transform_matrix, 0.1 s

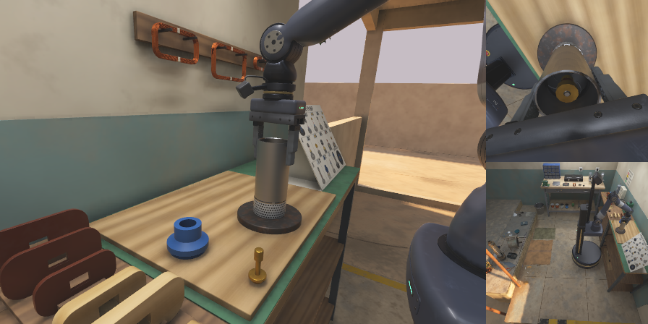R 455 4 161, 0 0 -100, 99 -16 0, 74. Base. Camera 237 497 281, 50 -83 -25, -85 -52 4
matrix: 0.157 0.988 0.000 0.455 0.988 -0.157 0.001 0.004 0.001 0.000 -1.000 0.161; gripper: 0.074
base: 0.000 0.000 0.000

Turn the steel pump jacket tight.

matrix: 0.578 0.816 0.000 0.455 0.816 -0.578 0.000 0.003 0.000 0.000 -1.000 0.161; gripper: 0.068
